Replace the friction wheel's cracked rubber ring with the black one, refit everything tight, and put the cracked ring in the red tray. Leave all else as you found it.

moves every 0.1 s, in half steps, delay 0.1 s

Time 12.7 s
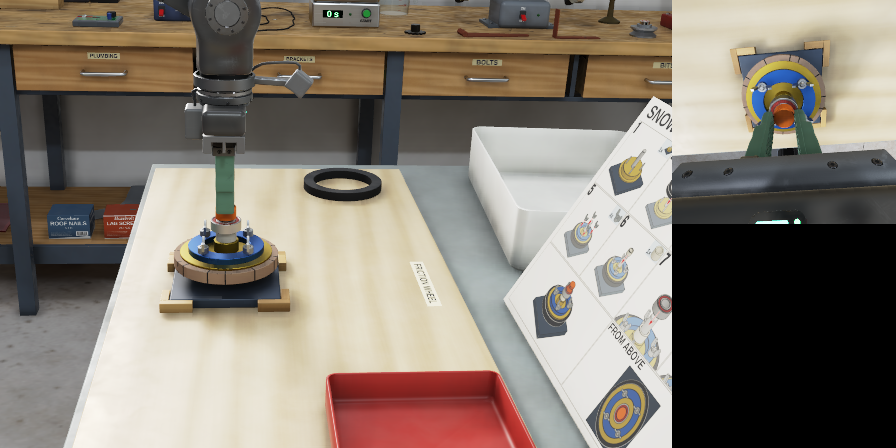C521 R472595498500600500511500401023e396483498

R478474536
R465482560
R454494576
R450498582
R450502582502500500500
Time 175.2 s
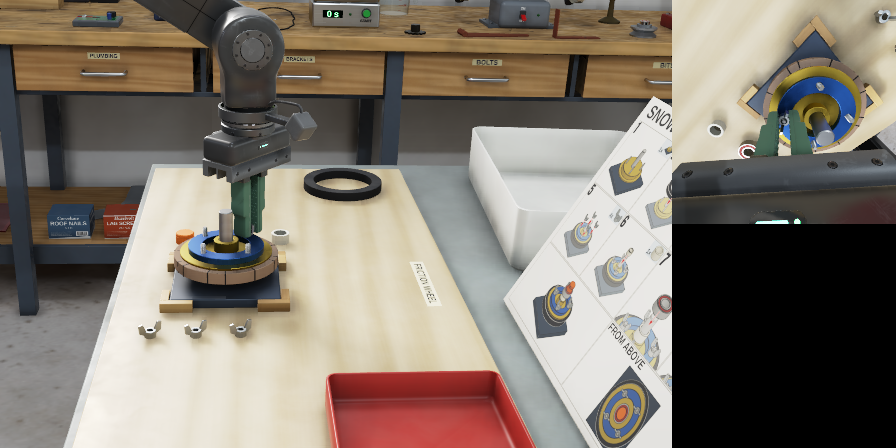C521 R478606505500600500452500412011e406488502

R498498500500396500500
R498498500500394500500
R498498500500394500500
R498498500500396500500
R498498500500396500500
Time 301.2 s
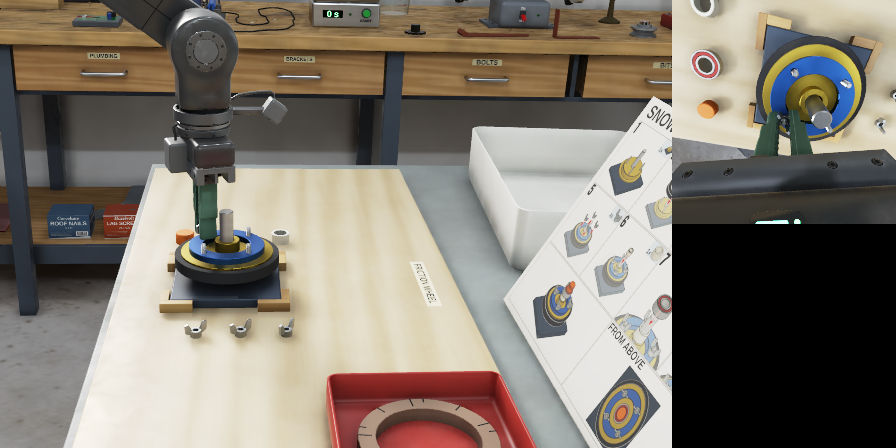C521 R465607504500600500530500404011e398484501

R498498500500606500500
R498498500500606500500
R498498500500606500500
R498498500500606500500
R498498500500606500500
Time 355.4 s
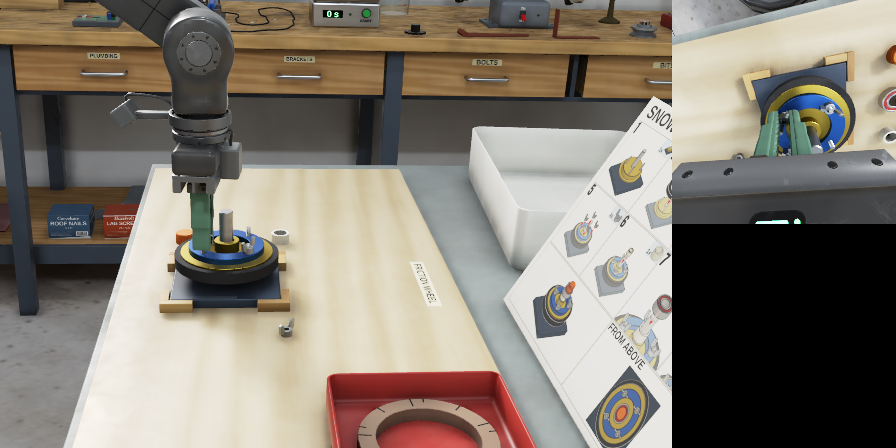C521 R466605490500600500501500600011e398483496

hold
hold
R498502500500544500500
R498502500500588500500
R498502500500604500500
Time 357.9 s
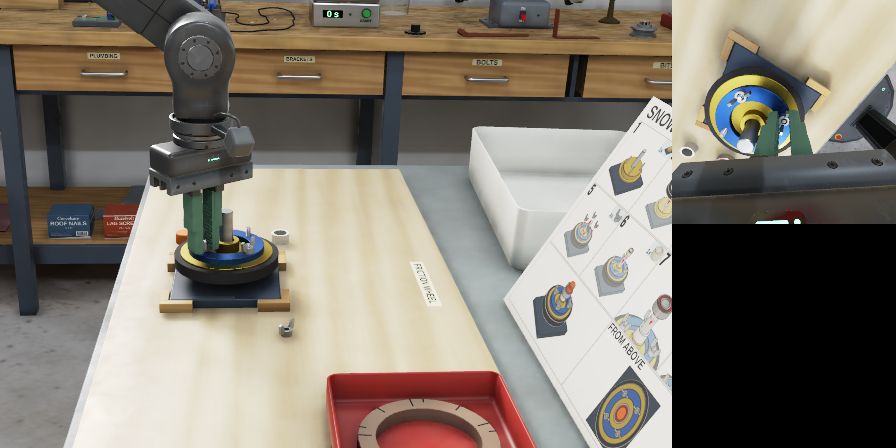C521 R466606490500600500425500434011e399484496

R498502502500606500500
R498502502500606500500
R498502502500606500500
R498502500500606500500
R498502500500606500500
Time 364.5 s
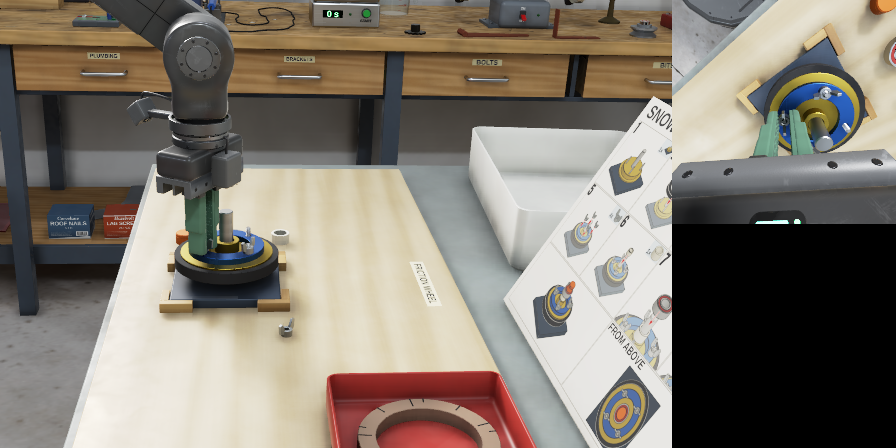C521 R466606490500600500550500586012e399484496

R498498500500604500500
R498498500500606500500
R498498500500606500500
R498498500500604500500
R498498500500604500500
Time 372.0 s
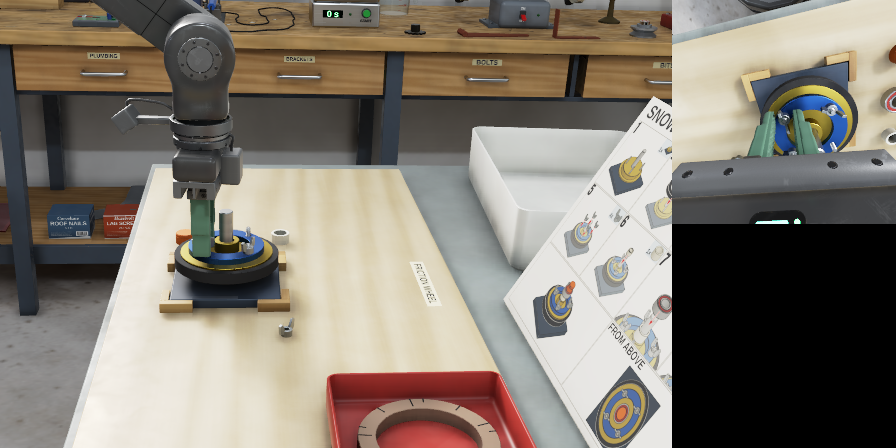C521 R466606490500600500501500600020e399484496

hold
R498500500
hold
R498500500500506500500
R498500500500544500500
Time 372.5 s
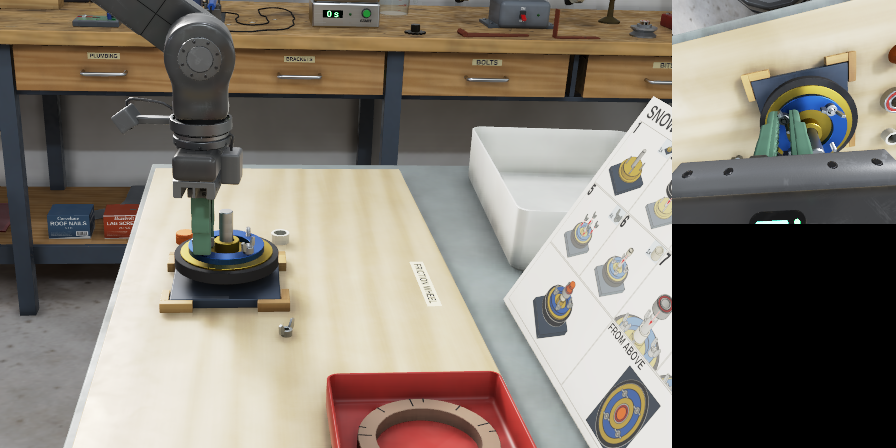C521 R466606490500600500502500600011e399484496

R498500500500584500500
R498500500500600500500
R498500500500604500500
R498500500500606500500
R498500500500604500500
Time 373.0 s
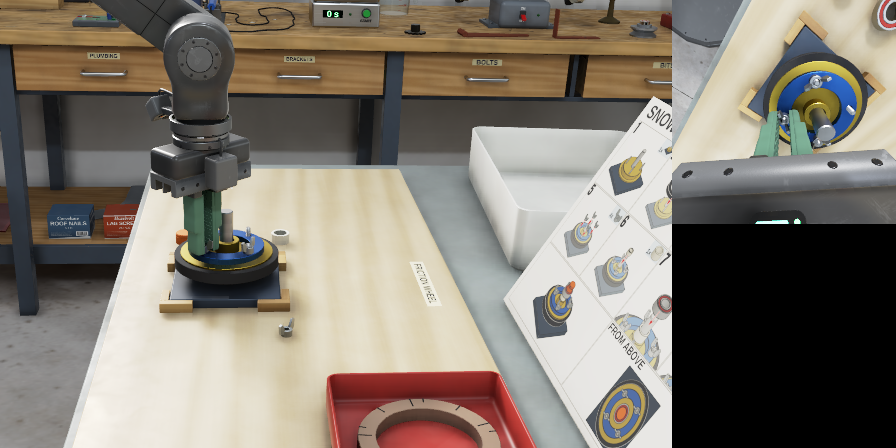C521 R466606490500600500566500575011e399484496

R498500500500604500500
R498500500500604500500
R498500500500604500500
R498500500500604500500
R498500500500606500500
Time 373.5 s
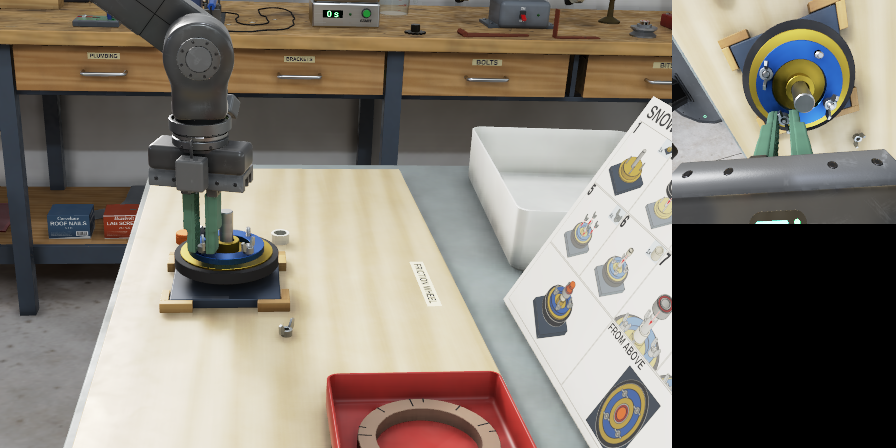C521 R466606490500600500597500476011e399484496

R498500500500606500500
R500500500500604500500
R500500500500604500500
R500500500500604500500
R500500500500604500500
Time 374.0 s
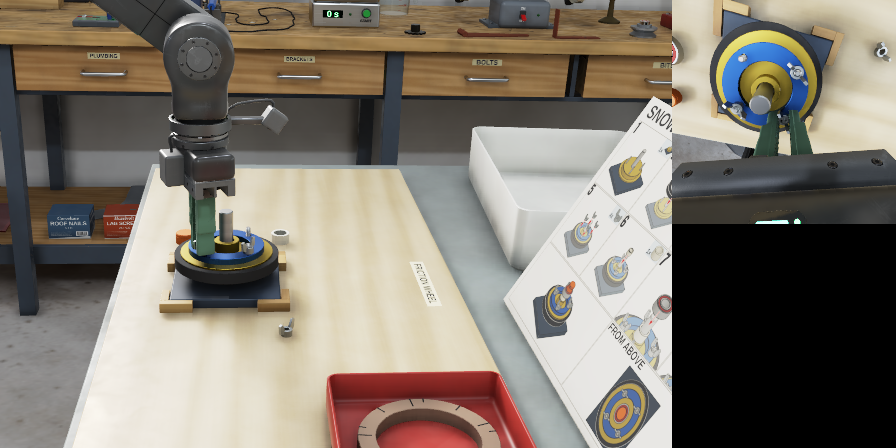C521 R466606490500600500542500409011e399484496

R500500500500604500500
R500500500500606500500
R500500500500606500500
R500500500500604498500
R500500500500604498500
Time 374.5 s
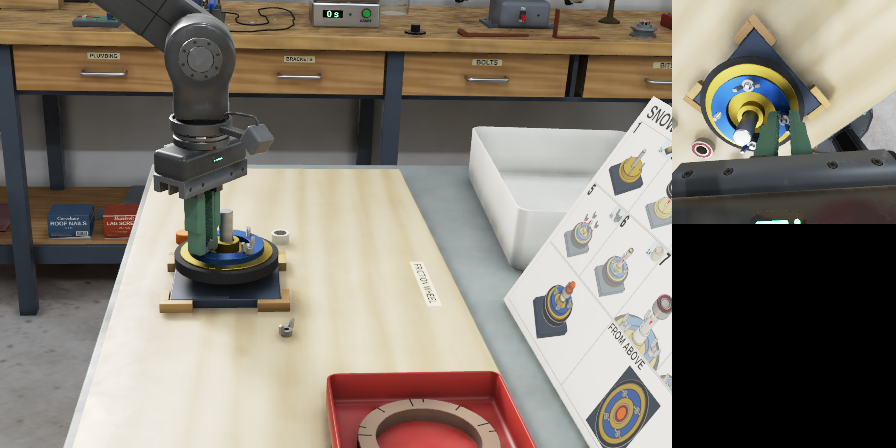C521 R466606490500600500439500421011e399484496

R498500500500604500500
R498500500500604500500
R498500498500604500500
R498500498500606500500
R498500500500606500500
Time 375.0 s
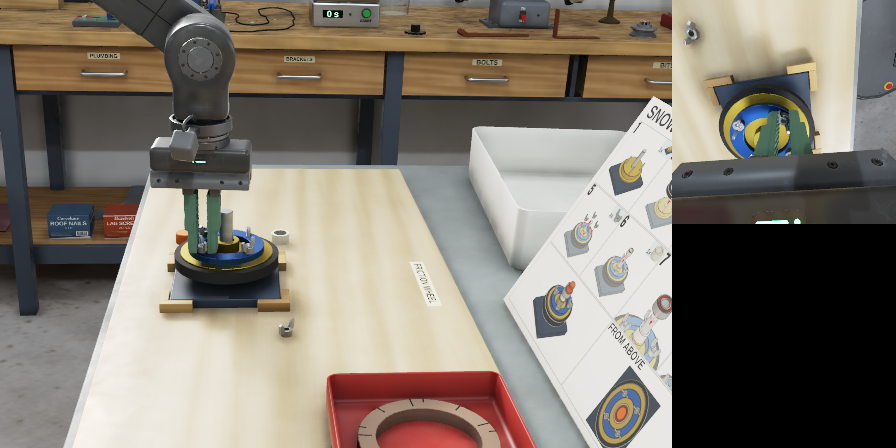C521 R466606491500600500400500507011e399484496

R498500500500604500500
R498500500500604500500
R498500500500604500500
R498500500500598500510
R498500500500560500509
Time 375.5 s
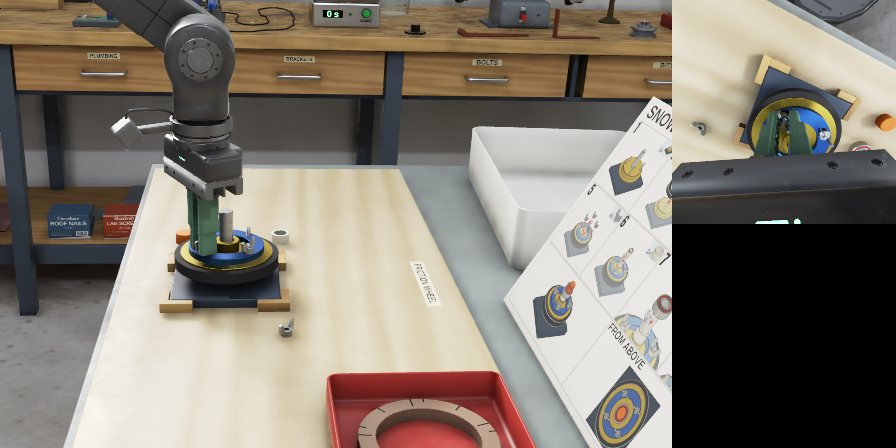C521 R466606490500600500450500587011e399484496

R498500500500522500500
hold
R498496500500498500500
R498480500500490500500
R498464500500478500500
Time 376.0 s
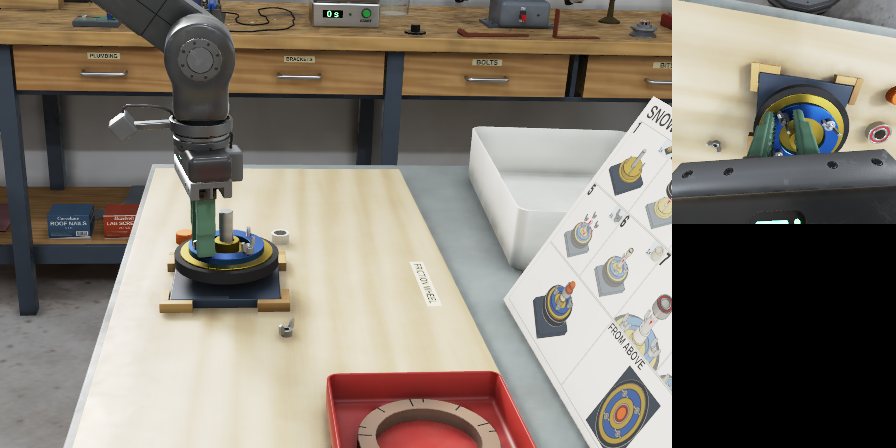C521 R466606490500600500466500594020e399484496

R498472500500448500500
R498490500500418500500
R500500500500404500500
R498500500500400500500
R498498500500400500500
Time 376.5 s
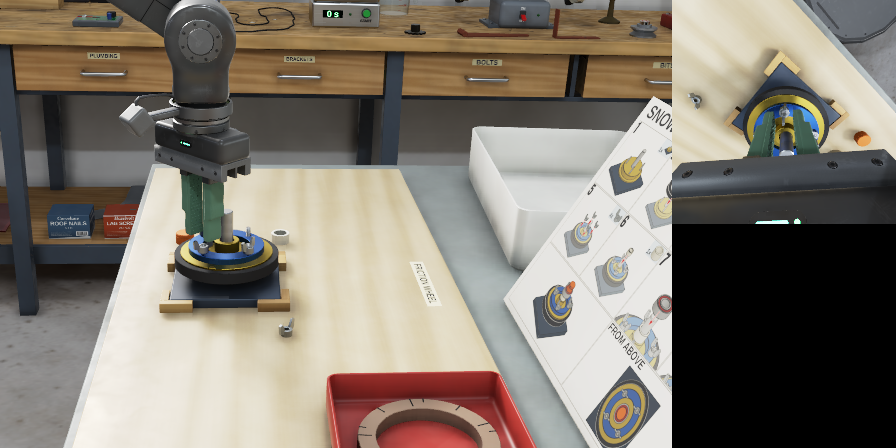C521 R466602490500600500416500554020e396482495

R498498500500400500500
R498498500500400500500
R498500500500400500500
R498500500500400500500
R498500500500400500500
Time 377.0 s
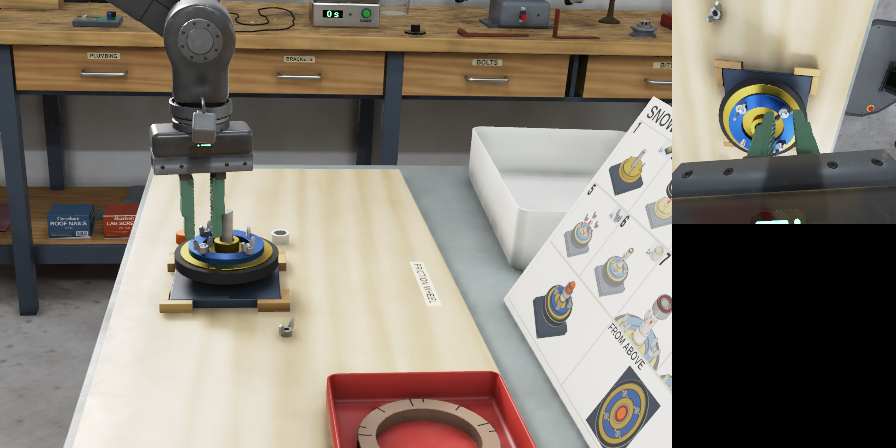C521 R466602490500600499407500463020e396482495

R498498500502400500500
R498498500502400500500
R500498500500400500500
R498498500500400500500
R498500500500400500500
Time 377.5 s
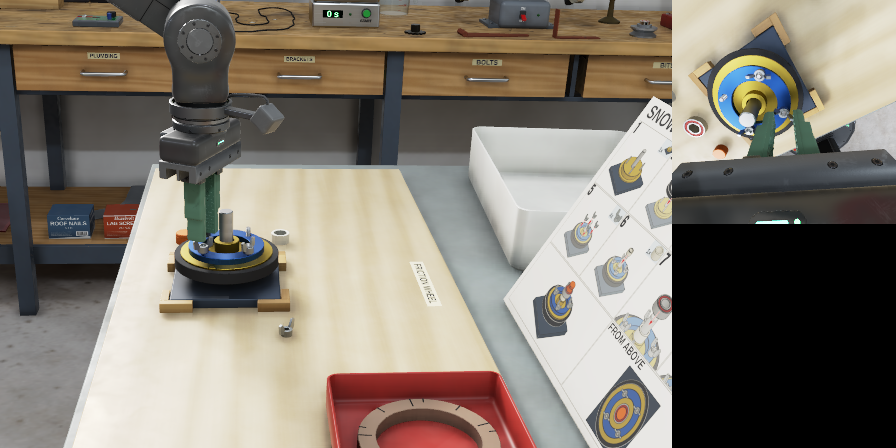C521 R466602490500600500476500403020e396482495

R498500500500400500500
R498498502500400500500
R498498500500400500500
R498500500500402498500
R498500500500408498500
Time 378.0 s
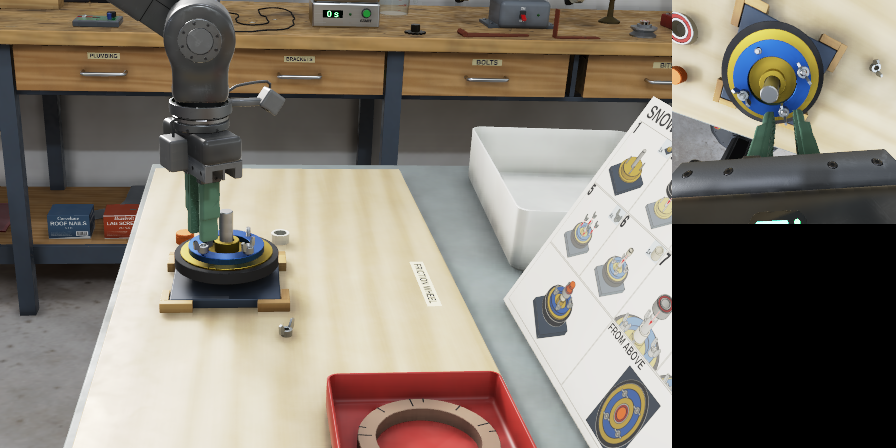C521 R466602490500600500565500424020e396482495

R498498500500442500500
hold
R500498500500498500500
hold
R498502500500498500500
R498514502500494500500
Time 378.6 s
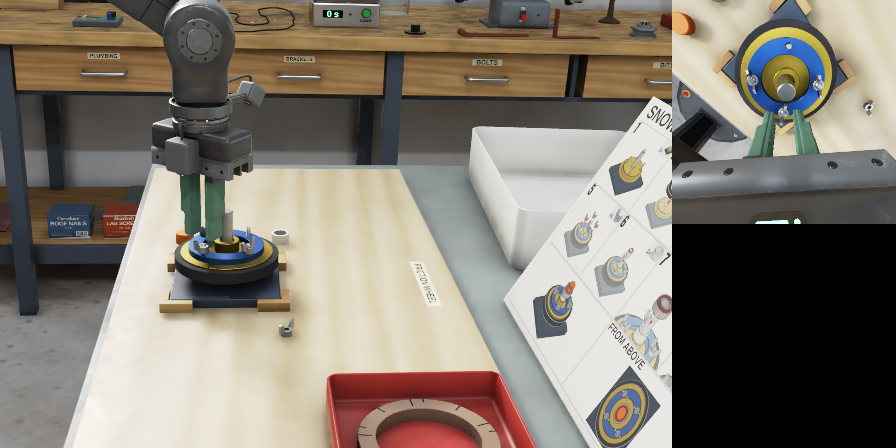C521 R466602490500600500587500450020e396482495

R498524502500492500500
R498522500500494500500
R498514500
hold
hold
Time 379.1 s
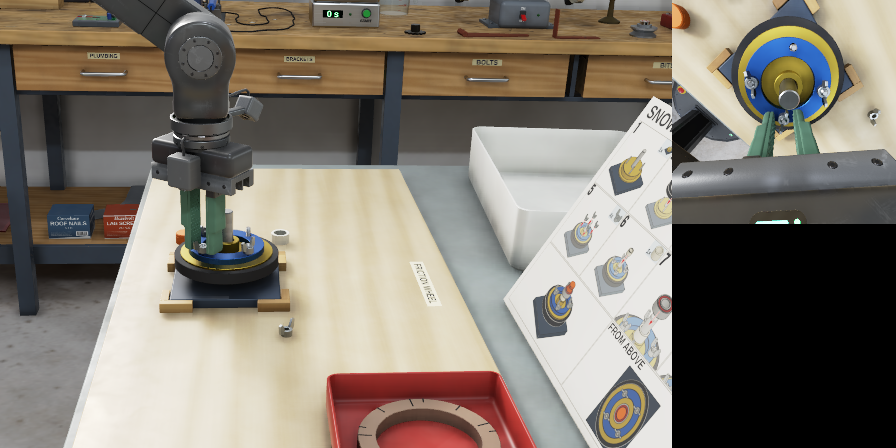C521 R466606490500600500589500455020e399484496

R498498500500500500480
hold
hold
hold
hold
hold
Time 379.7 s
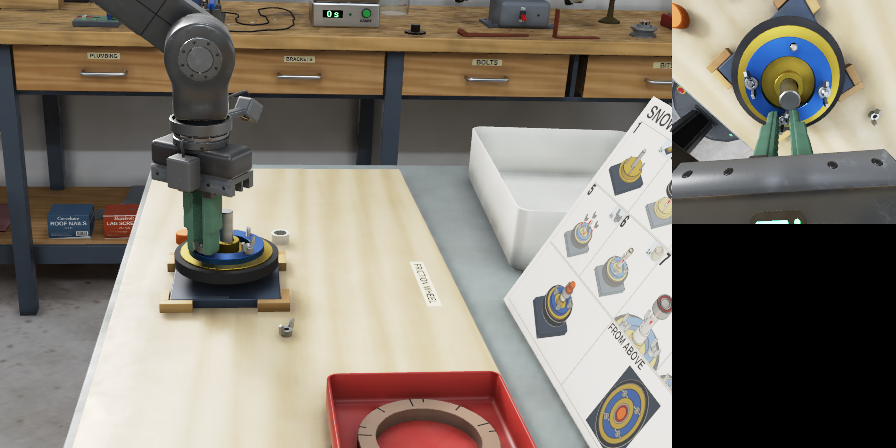C521 R466606490500600500589500455011e399484496

R498500500500508500500
R498500500500544500500
R498500500500582500500
R498500500500598500500
R498500500500602500500
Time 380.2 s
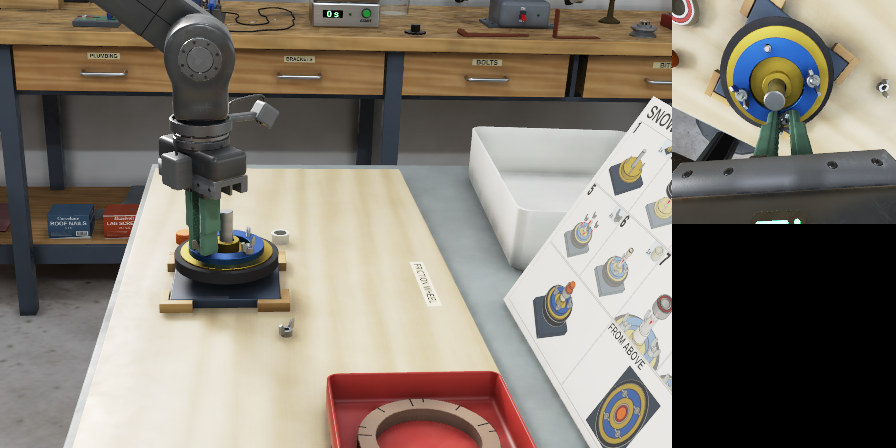C521 R466606490500600500563500422011e399484496

R498500500500604500500
R498500500500604500500
R498500500500602500500
R498500500500602500500
R498500502500604500500
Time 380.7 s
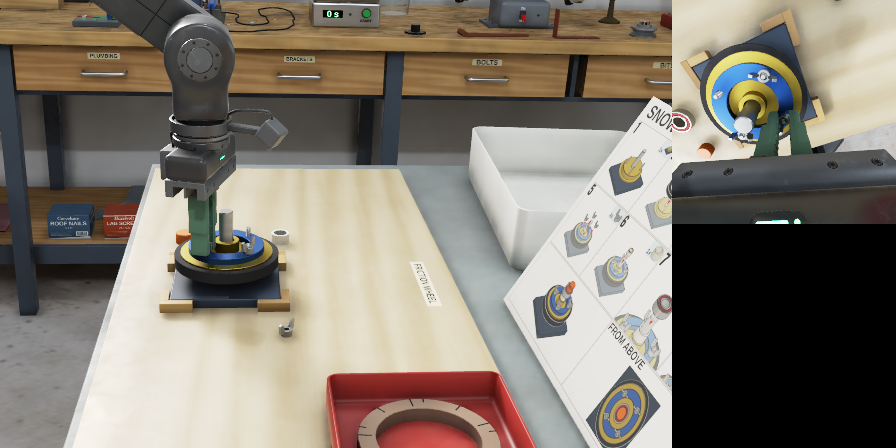C521 R466606490500600500471500404011e399484496

R498500502500604500500
R498500502500602500500
R498500502500602500500
R498500502500604500500
R498500502500604500500
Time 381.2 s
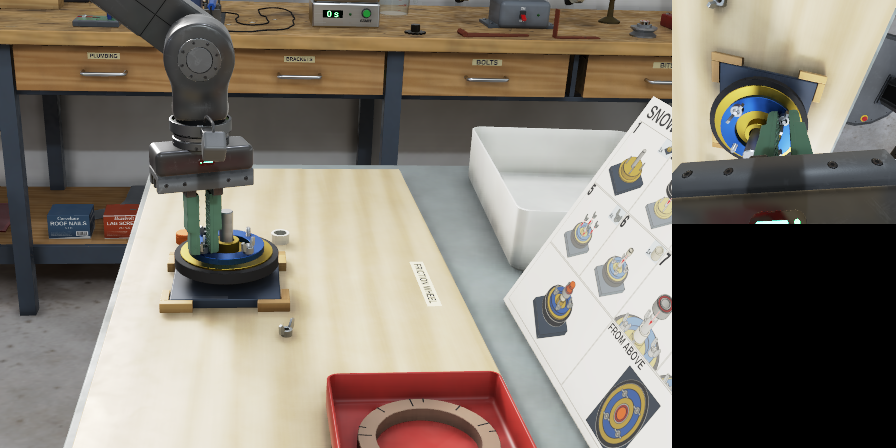C521 R466607490500600500405500470011e399484496

R498500502500602500500
R498500502500602500500
R498500502500604500500
R498500502500604500500
R500500502500602500500
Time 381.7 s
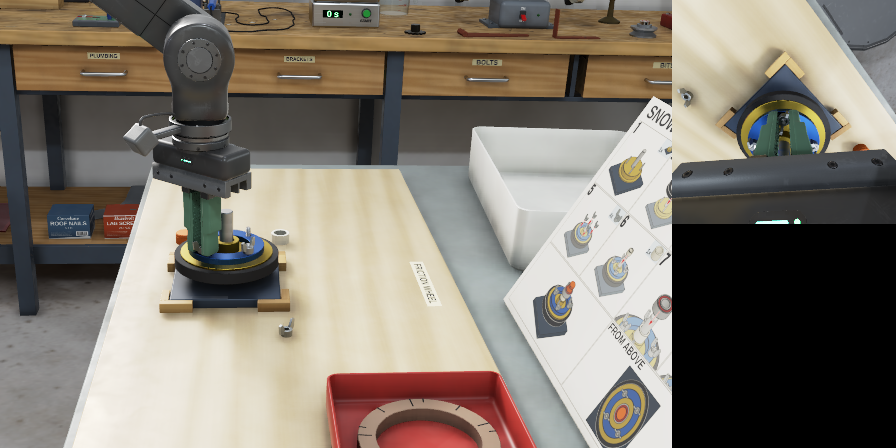C521 R466607490500600500422500562011e399484496

R500500502500596500510
R500500502500560500509
hold
R500500502500502500500
R498496500
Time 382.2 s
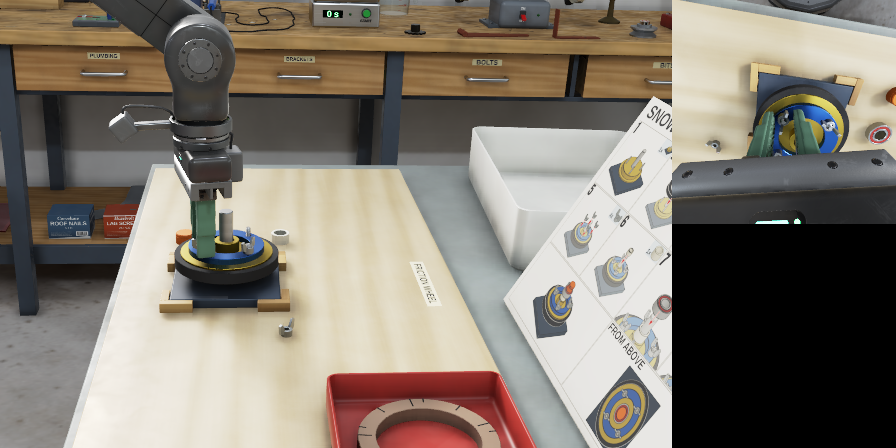C521 R466607491500600500466500594021e399484496

R498480500500492500500
R498464500500478500500
R498472500500446500500
R498488500500416500500
R498498500500400500500
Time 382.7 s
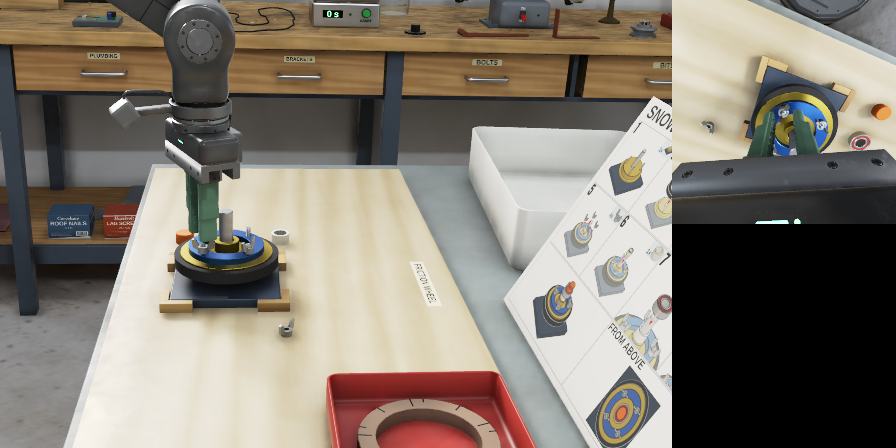C521 R466602491500600500441500581020e396482495

R498500500500398500500
R498500500500398500500
R500500500502396500500
R498498500502396500500
R498498500500398500500
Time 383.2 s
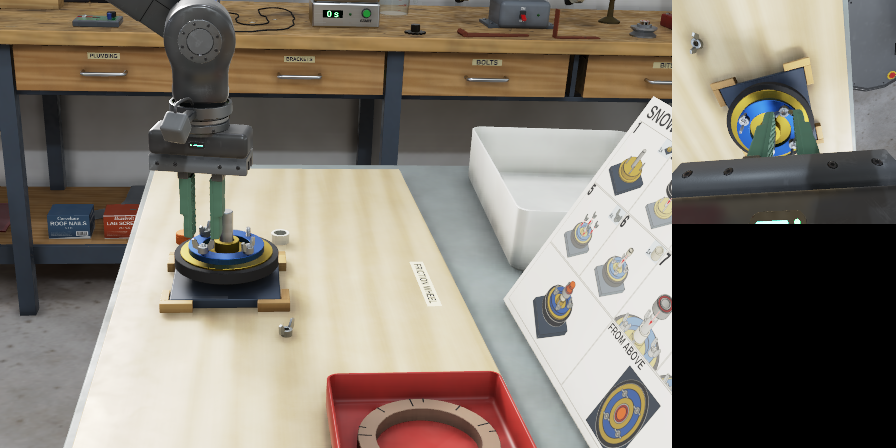C521 R466602491500600500400500496020e396482495

R498498500500398500500
R498500500500398500500
R498500500500398500500
R498500500500398500500
R498498500500396500500
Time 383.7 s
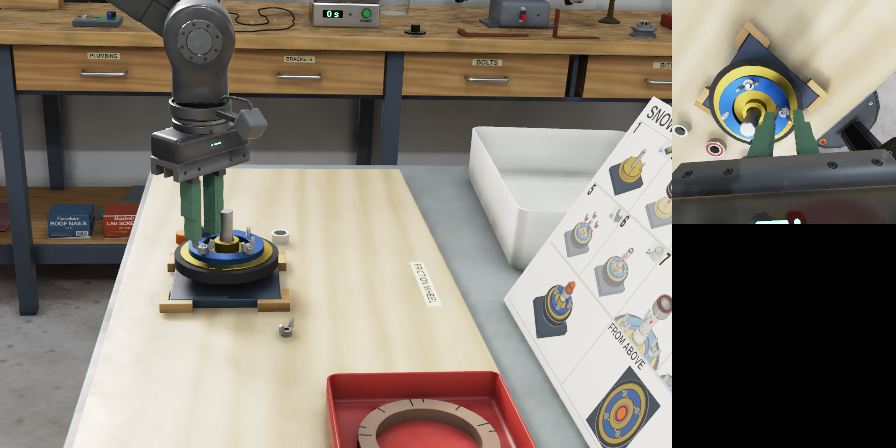C521 R466602491500600500446500416020e396482495

R498498500500396500500
R498498500500398500500
R498500500500398500500
R500500500500398500500
R500498500500398500500
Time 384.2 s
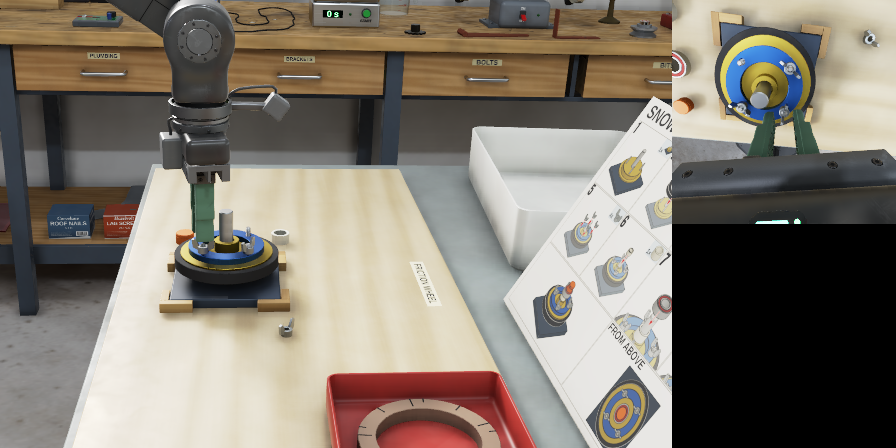C521 R466602490500600500540500408020e396482495

R498498500500398500500
R498498500500396500500
R498500500500396500500
R498500500500398500500
R498498500500398500500
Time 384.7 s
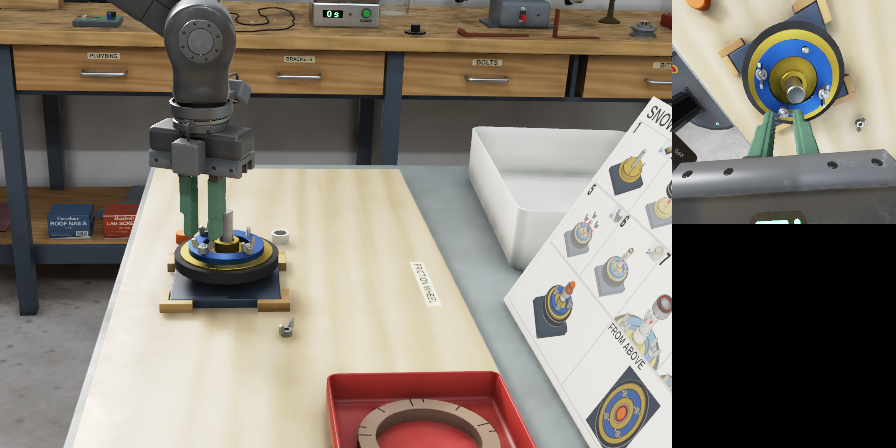C521 R466602490500600500598500481020e396482495

R498498500500398498500
R498498500500398498500
R498500500500398500500
R498500500500396500500
R498498500500404500500
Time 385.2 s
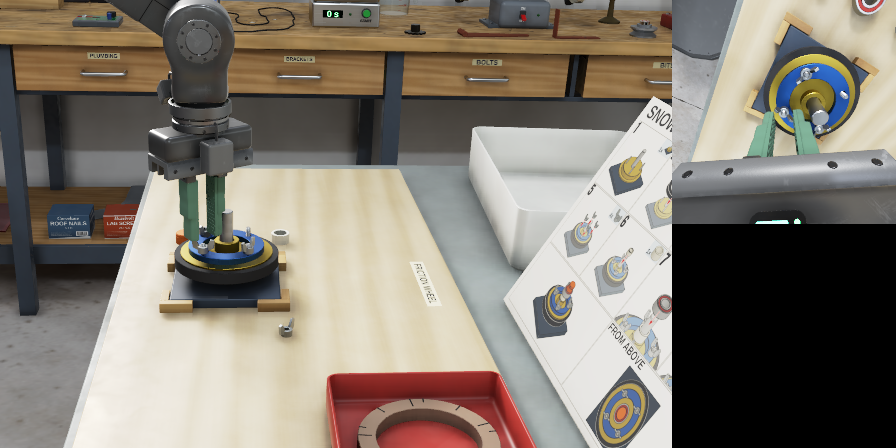C521 R466602490500600500578500563020e396482495

R498498500500440500500
hold
hold
hold
R498512500500500500500
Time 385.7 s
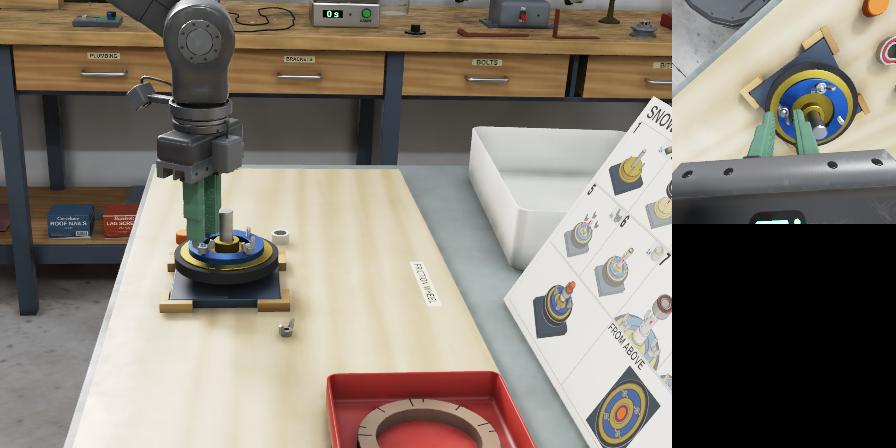C521 R466602490500600500541500591020e396482495

R498526500
R498524500
R498514500
hold
hold
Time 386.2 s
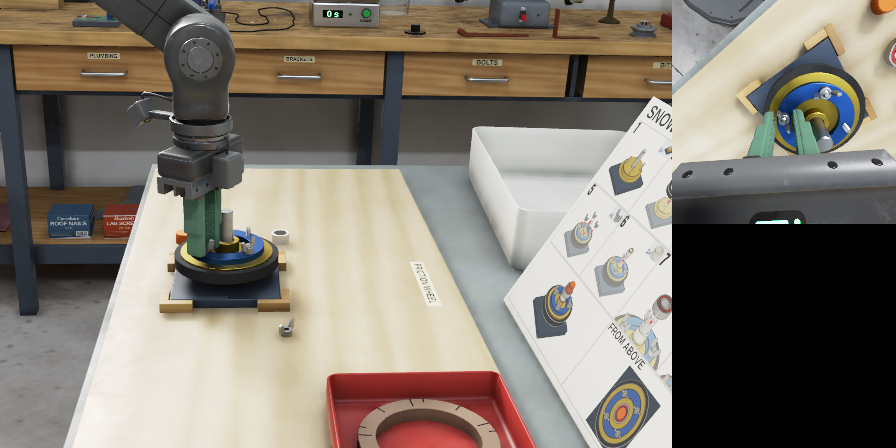C521 R466607490500600500541500591020e399484496

R498498500500500500480
hold
hold
hold
R498500500500508500500
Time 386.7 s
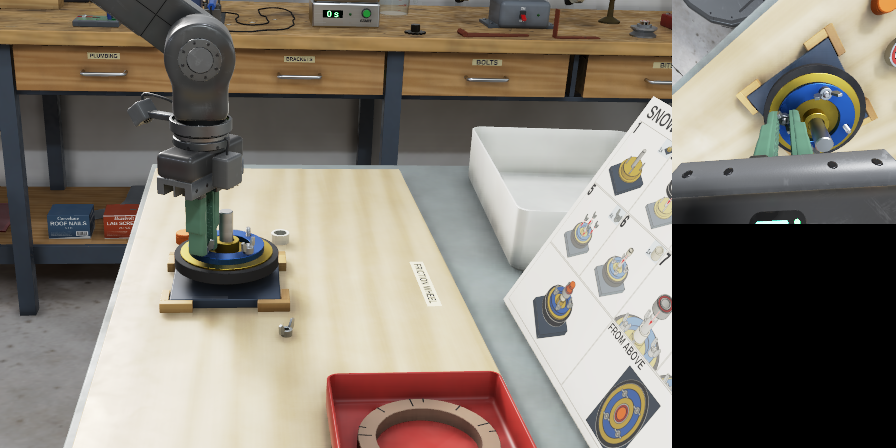C521 R466607490500600500541500591011e399484496

R498500500500544500500
R498500500500584500500
R498500500500602500500
R498500500500604500500
R498500500500606500500
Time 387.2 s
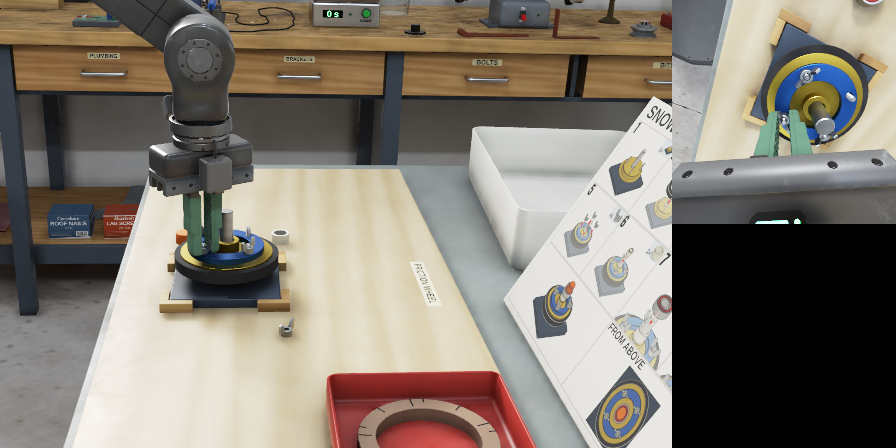C521 R466607490500600500587500550011e399484496

R498500500500606500500
R498500500500606500500
R498500500500606500500
R498500500500606500500
R498500500500606500500
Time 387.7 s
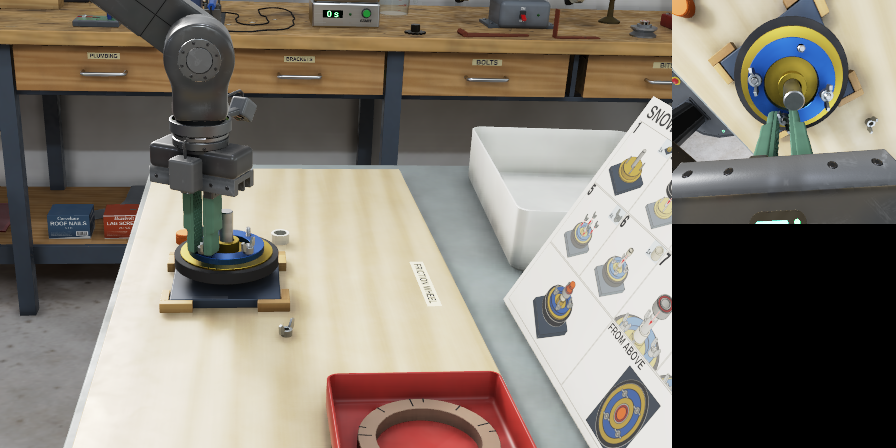C521 R466607490500600500589500454011e399484496

R498500500500604500500
R498500500500604500500
R498500500500606500500
R498500500500606500500
R498500500500606500500
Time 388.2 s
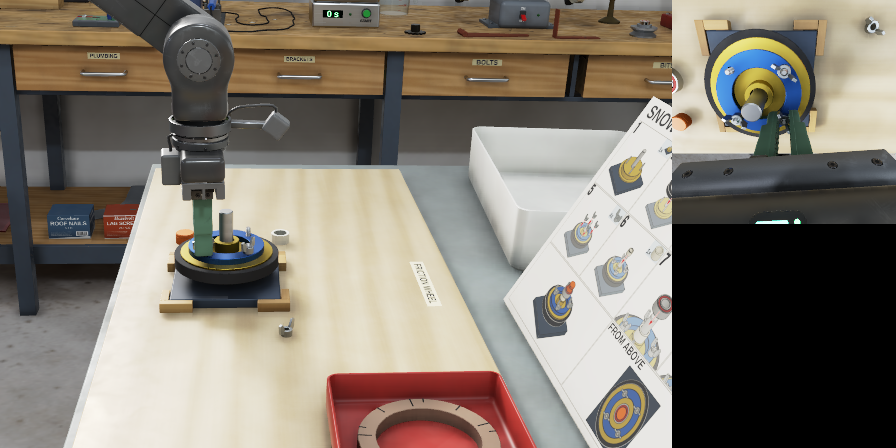C521 R466607490500600500509500400011e399484496

R498500500500606500500
R498500500500606500500
R498500500500606500500
R498500500500606500500
R498500500500606500500
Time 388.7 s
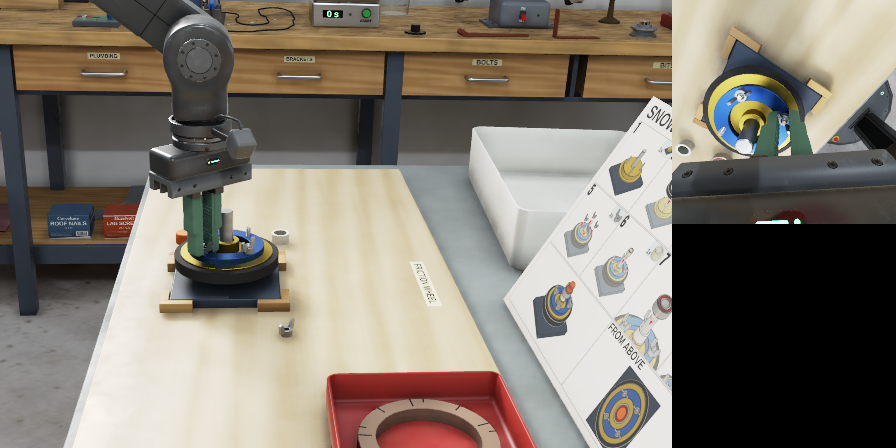C521 R466607490500600500421500438011e399484496

R498500500500606500500
R498500500500602500500
R498500500500590500500
R498500500500576500500
R498500500500570500500
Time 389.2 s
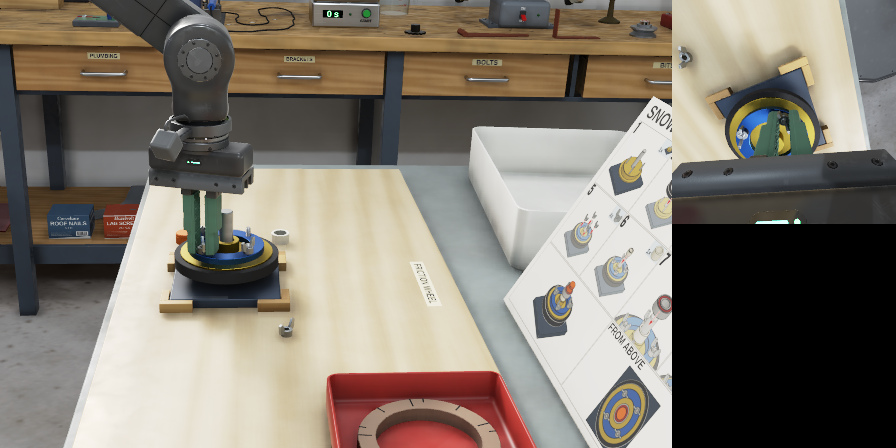C521 R466607490500600500403500525011e399484496

R498500500500570500500
R498500500500570500500
R498500500500566500500
R498500500500542500500
hold
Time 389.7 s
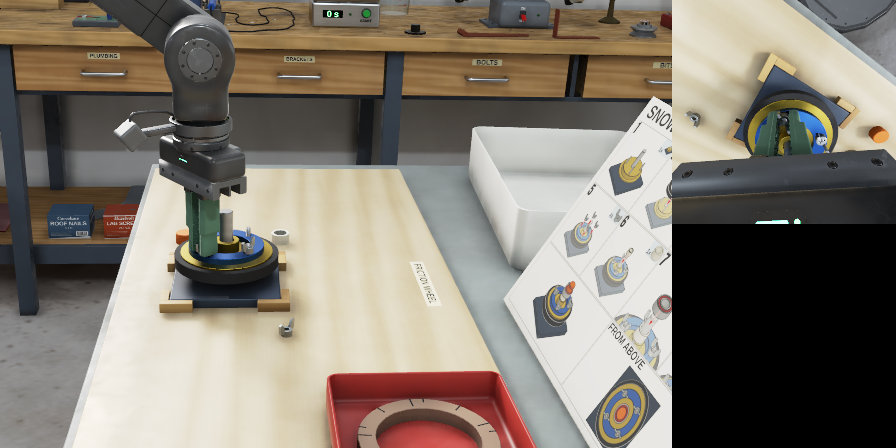C521 R466607490500600500435500576011e399484496

hold
R498500500500502500510
R498500500500502500509
hold
hold
hold
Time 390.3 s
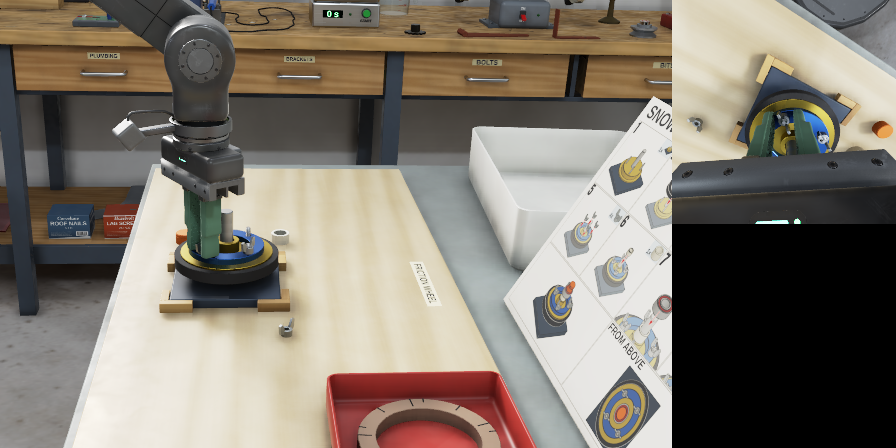C521 R466607490500600500437500578021e399484496

hold
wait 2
R498488502
R498478502
R498476500
R498474500
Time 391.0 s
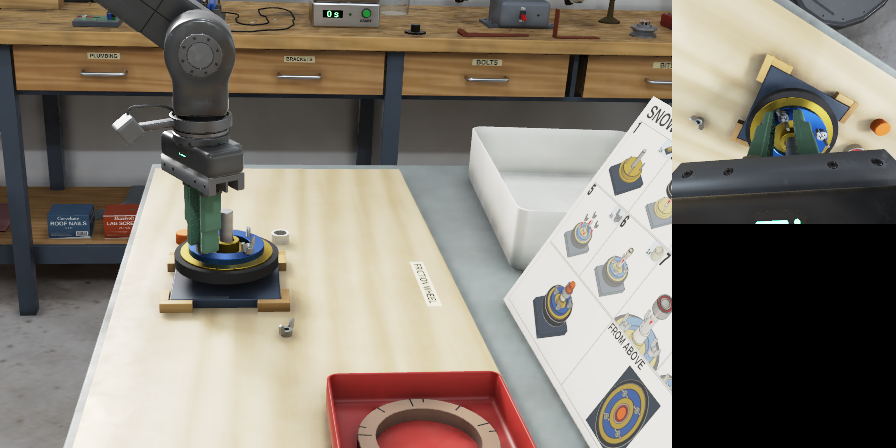C521 R466605491500600500437500578020e398483496

R500458498500498500500
R503444496500488500500
R508450489500458500500
R518468483500426500500
R523486478500412500500
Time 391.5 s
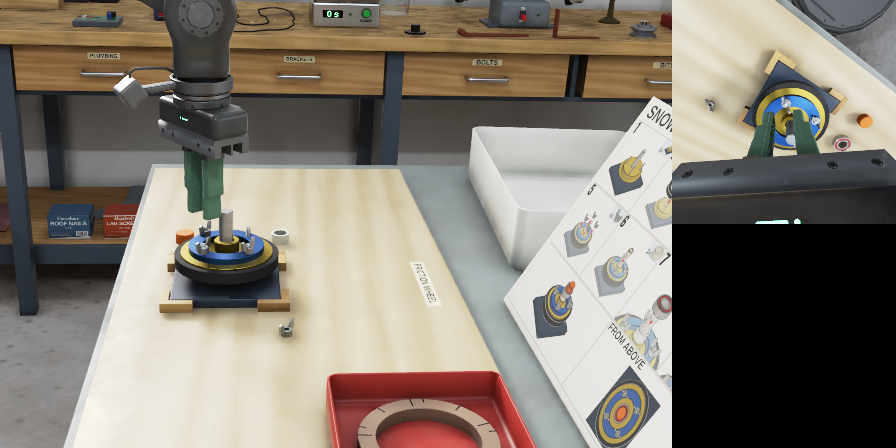C521 R467594490500600500427500568020e392481494

R523496478500408500500
R523498478500406500500
R523500478500406500500
R525500479500406500500
R523500478500406500500
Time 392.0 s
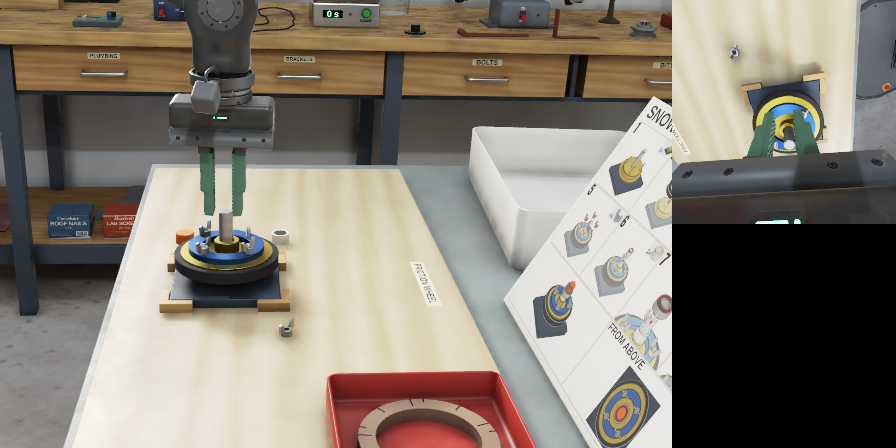C521 R474592484500600500401500488020e397482492

R523498476500406500500
R523498478500406500500
R523500478500406500500
R523498478500406500500
R521498478500406500500
